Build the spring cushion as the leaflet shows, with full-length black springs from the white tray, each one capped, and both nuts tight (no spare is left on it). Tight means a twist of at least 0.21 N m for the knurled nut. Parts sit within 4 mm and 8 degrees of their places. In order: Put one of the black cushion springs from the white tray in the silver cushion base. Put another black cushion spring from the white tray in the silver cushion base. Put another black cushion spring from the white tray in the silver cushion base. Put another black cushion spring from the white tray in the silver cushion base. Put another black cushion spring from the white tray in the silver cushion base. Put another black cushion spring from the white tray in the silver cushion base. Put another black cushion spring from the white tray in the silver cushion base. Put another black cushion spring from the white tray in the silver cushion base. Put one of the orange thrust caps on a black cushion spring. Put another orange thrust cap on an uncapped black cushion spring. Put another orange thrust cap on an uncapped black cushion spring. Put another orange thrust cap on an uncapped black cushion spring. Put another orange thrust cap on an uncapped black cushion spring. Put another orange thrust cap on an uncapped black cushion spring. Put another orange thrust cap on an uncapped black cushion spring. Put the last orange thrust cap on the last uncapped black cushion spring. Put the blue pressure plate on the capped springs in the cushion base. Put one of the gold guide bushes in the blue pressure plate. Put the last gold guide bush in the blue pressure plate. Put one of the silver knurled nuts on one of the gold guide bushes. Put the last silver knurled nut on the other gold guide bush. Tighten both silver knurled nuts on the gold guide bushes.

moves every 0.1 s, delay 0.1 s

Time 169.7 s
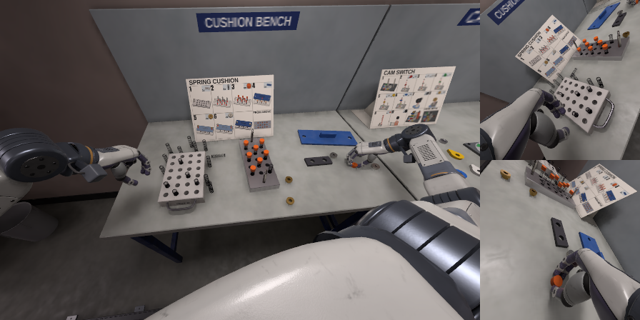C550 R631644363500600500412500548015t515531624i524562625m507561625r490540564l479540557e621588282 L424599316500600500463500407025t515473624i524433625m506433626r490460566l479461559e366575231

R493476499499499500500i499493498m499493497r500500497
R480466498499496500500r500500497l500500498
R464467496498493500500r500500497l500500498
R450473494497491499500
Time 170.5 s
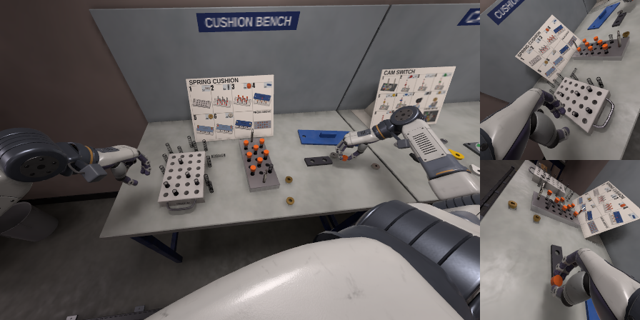C550 R606627360503600495406504533015t515531624i524561625m506560625r491541558l479541552e623585279 L424599316500600500463500407025t515473624i524433625m506433626r490460566l479461559e366575231

R439490493497489499500
R439491493497489499500e500487515
R439492494497489499500r500502499l500501499
R439493494497489499500
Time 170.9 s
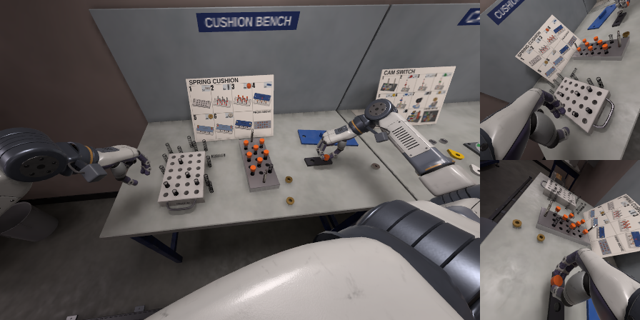C550 R583624358507599492402508518015t515531624i524561625m506560625r490541556l478541551e623581284 L424599316500600500463500407025t515473624i524433625m506433626r490460566l479461559e366575231

R440494494497489499500
R443496494497490499500
R447497494497491499500e485503528
R448498495498491499500e476525527
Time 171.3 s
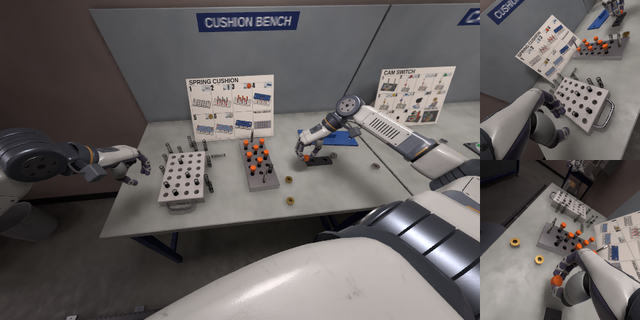C550 R561622355511599488401511504015t515531624i524561625m506560625r490543556l478542551e621574294 L424599316500600500463500407025t515473624i524433625m506433626r490460566l479461559e366575231

R444499495498490499500
R442499495498490498500
R446501494498491498500
R453503495498492498500
